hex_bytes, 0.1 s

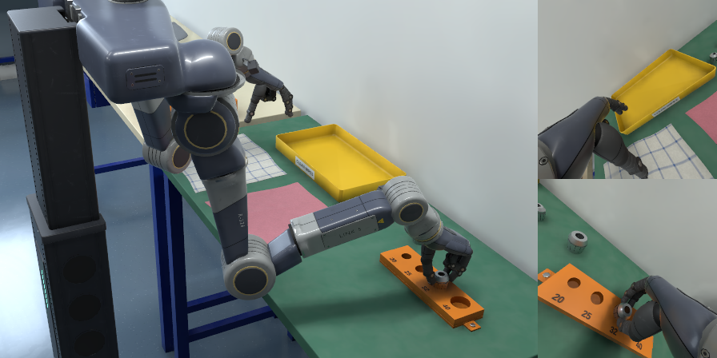R 353 815 1118, 4 100 -2, 90 -3 44, 25, tips 15 28 124, 24 68 125, 6 68 125, -10 43 56, -22 42 51. L 13 712 1669, 0 100 0, -90 0 -44, 96, tips 15 12 123, 23 -106 124, 6 -106 125, -10 -40 67, -21 -39 60. Base. Camera 858, 1 48 88, 100 -2 0

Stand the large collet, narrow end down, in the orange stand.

800800800800800800E3A800800800800800800800800800800800800800800800800800800800800800000800800800800800800800800800800800800800800800800800800
